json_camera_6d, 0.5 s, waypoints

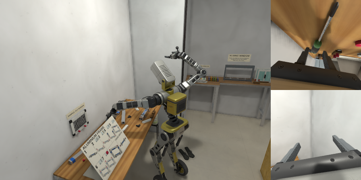R 403 -422 1923, -53 -23 82, 79 -50 37, 110. L -308 376 1781, -38 88 -29, 82 18 -55, 46. Base. Camera 1061, -6 -92 -39
{"right": {"position": [0.403, -0.422, 1.923], "rotation": [-0.318, -0.837, -0.444, 0.785, -0.495, 0.371], "gripper": 0.110}, "left": {"position": [-0.308, 0.376, 1.781], "rotation": [0.426, 0.448, 0.786, 0.819, 0.177, -0.545], "gripper": 0.046}, "base": [0.000, 0.000, 0.000]}

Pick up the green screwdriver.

{"right": {"position": [0.403, -0.422, 1.923], "rotation": [-0.318, -0.837, -0.444, 0.785, -0.495, 0.371], "gripper": 0.110}, "left": {"position": [-0.306, 0.401, 1.792], "rotation": [0.436, 0.443, 0.783, 0.814, 0.177, -0.553], "gripper": 0.046}, "base": [0.000, 0.000, 0.000]}
